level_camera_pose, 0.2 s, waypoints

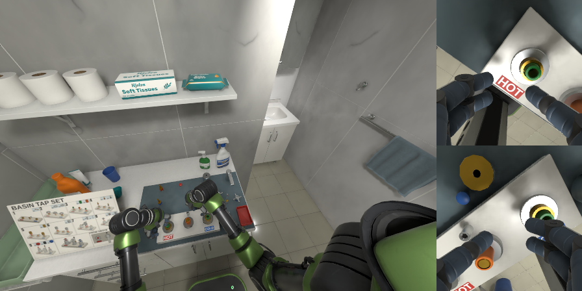R -105 769 319, 6 100 -3, 94 -7 -33, 34, tips 0 -26 145, 12 25 146, -12 25 147. L -277 766 234, -2 100 -1, 72 2 70, 34, tips 0 26 145, 12 -25 146, -12 -25 146. Base. Camera 1792, 0 69 73, 100 0 0
R474692330506600497594493467034t500500500i500500500m500500500 L431691308498600499572502570034t500500500i500500500m500500500 B500500500

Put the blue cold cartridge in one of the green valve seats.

R456690336505600497594494465035t500500501i500501500m500501500 L428690304500600500569500572035t500501501i500499500m500500501
